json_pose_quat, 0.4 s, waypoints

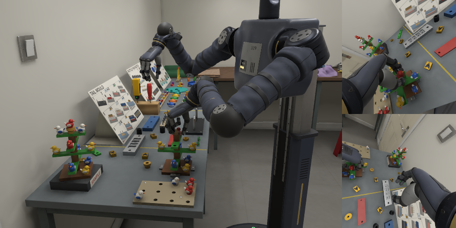R 420 -301 1131, 0 0 -100, 88 47 0, 38, tips 15 20 124, 24 73 125, 6 73 126, -10 41 66, -21 39 60. L 374 -94 939, 0 0 -100, -90 44 0, 18, tips 15 -29 124, 24 -62 126, 6 -63 125, -10 -43 56, -22 -42 51. Base. Camera 717 947 1374, -28 -91 -31, -95 30 -3
{"right": {"position": [0.420, -0.301, 1.131], "rotation": [0.002, -0.516, -0.857, 0.001], "gripper": 0.038, "thumb": [0.015, 0.020, 0.124], "index": [0.024, 0.073, 0.125], "middle": [0.006, 0.073, 0.126], "ring": [-0.010, 0.041, 0.066], "little": [-0.021, 0.039, 0.060]}, "left": {"position": [0.374, -0.094, 0.939], "rotation": [0.002, -0.531, 0.848, 0.000], "gripper": 0.018, "thumb": [0.015, -0.029, 0.124], "index": [0.024, -0.062, 0.126], "middle": [0.006, -0.063, 0.125], "ring": [-0.010, -0.043, 0.056], "little": [-0.022, -0.042, 0.051]}, "base": [0.000, 0.000, 0.000]}

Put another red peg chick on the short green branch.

{"right": {"middle": [0.006, 0.074, 0.126]}, "left": {"position": [0.374, -0.094, 0.940], "gripper": 0.026, "thumb": [0.015, -0.026, 0.125], "index": [0.024, -0.067, 0.126], "middle": [0.006, -0.067, 0.125], "ring": [-0.010, -0.041, 0.060], "little": [-0.021, -0.041, 0.054]}}
